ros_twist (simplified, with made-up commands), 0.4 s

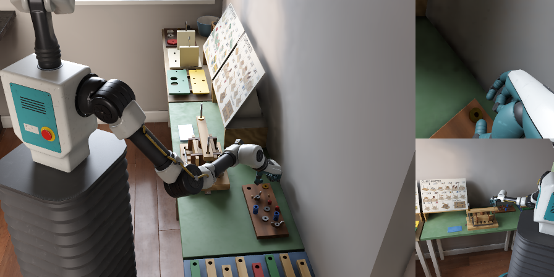R 465 -541 47, 8 4 -100, 81 -58 4, 20, tips 17 22 106, 17 72 108, 6 44 74, -10 40 66, -22 39 59. Base. Camera -898 -841 1195, 76 31 -57, 40 -92 3

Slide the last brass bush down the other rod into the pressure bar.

twist: {linear: {x: 0.007, y: -0.001, z: -0.065}, angular: {x: 0.00, y: 0.00, z: 0.00}}
gripper: {position: 0.020}
thumb: {thumb_x: 0.000, thumb_y: 0.000, thumb_z: 0.000}
index: {index_x: 0.000, index_y: 0.000, index_z: 0.000}
middle: {middle_x: 0.000, middle_y: 0.000, middle_z: 0.000}
ring: {ring_x: 0.000, ring_y: 0.000, ring_z: 0.000}
little: {little_x: 0.000, little_y: 0.000, little_z: 0.000}
cmd_vel: {linear: {x: 0.000, y: 0.000}, angular: {z: 0.000}}
